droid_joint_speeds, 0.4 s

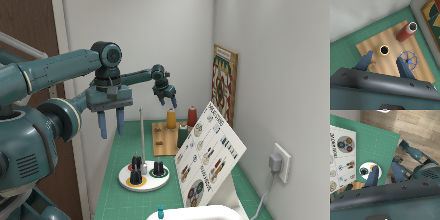R joints 144 13 -110 77 -38 98 103, 403 -34 305, 0 0 -100, -71 -71 0, 36. L joints -5 99 18 82 74 -92 60, 394 668 156, 15 42 -89, 93 -37 -1, 68. Torso joints 217. Base. Camera 711 -650 605, -23 91 -33, 97 24 -1

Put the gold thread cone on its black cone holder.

[0.00, 0.00, 0.00, 0.00, 0.00, 0.00, 0.00, 0.67, -0.04, 0.00, -0.01, -0.02, 0.00, 0.05, -0.01, 0.38, 0.000, 0.000, 0.000, 0.000]
